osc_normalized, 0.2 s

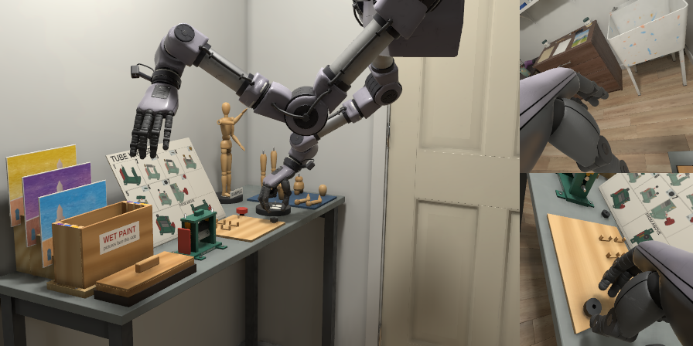R 286 -509 59, 0 0 -100, 96 26 0, 33, tips 14 23 124, 23 71 125, 5 71 126, -11 40 66, -27 38 59. L 597 197 373, 12 -2 -99, -13 -99 0, 96, tips 15 12 123, 26 -105 124, 5 -106 125, -16 -106 122, -40 -102 103. Base. Camera 386 1619 601, -2 -98 -20, -100 2 0

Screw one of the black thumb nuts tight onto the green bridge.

[0.018, 0.000, -0.136, 0.000, 0.000, 0.000, 0.31, 0.000, 0.000, 0.000, 0.000, 0.000, 0.000, 0.000, 0.000, 0.000, 0.000, 0.000, 0.000, 0.000, 0.000, 0.000, 0.000, 0.000, 0.000, 0.000, 0.000, 0.000, -1.00, 0.000, 0.000, 0.000, 0.000, 0.000, 0.000, 0.000, 0.000, 0.000, 0.000, 0.000, 0.000, 0.000, 0.000, 0.000, 0.000, 0.000, 0.000]
